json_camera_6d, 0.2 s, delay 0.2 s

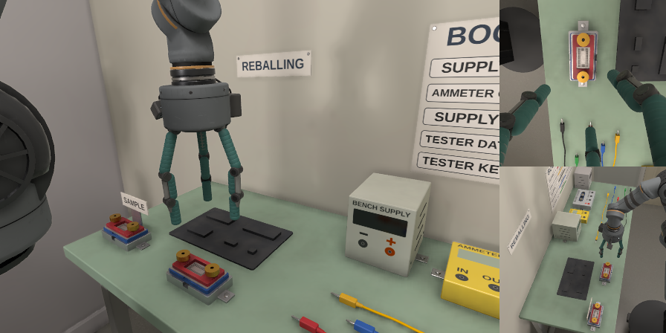R -72 69 496, 4 95 31, -9 -30 95, 90. Base. Camera 384, -4 -95 -31
{"arm": {"position": [-0.072, 0.069, 0.496], "rotation": [-0.995, 0.070, -0.077, -0.095, -0.305, 0.948], "gripper": 0.090}, "base": [0.000, 0.000, 0.000]}

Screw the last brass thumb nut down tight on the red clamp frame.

{"done": true}
